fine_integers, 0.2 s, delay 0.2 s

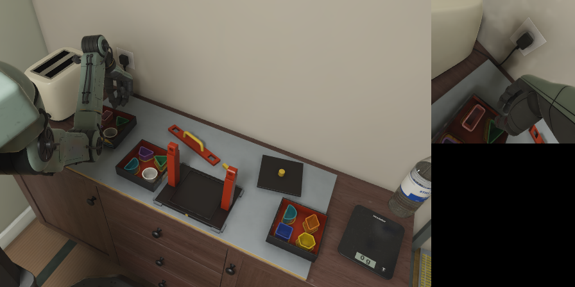R 634 233 903, -34 -18 -92, 94 -1 -35, 16, tips 20 39 149, 30 74 150, 8 74 150, -14 48 80. Base. Camera -177 -501 1798, 64 25 -72, 42 -90 7
63369,23294,90335,-20695,-21259,5734,1607,1970,3858,14851,3048,7388,14994,791,7364,15002,-1356,4821,7992,0,0,0

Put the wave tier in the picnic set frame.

63624,23760,88875,-20729,-21044,5887,1644,1965,3840,14893,3048,7409,15000,866,7404,14973,-1309,4834,7991,3,0,-1
